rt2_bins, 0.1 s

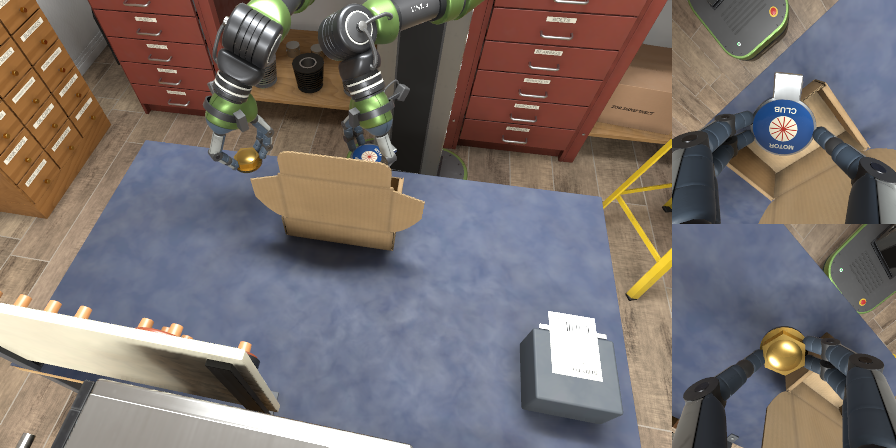R 563 -247 135, -2 1 -100, -79 62 2, 38, tips 0 -28 144, 12 28 146, -12 28 146. L 494 -22 120, -2 -1 -100, 66 75 -2, 63, tips 0 40 144, 12 -41 146, -12 -40 146. Base. Camera 1080 101 764, -53 -18 -83, -27 96 -4

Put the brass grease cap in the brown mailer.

0 128 128 128 128 128 128 207 128 128 128 128 128 128 128 128 128 144 127 122 128 128 128 156 128 128 128 128 128 128 128 128 128 128 128 128
